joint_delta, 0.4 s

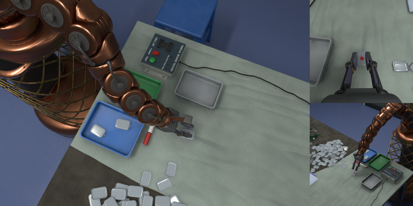R joints 35 18 -23 23 -46 -10 -123, 753 -97 69, 68 13 -72, 18 -98 0, 22. Torso joints 590. Camera 722 -302 910, -13 28 -95, 92 40 -1

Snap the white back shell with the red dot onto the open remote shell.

R460455525530409482569552
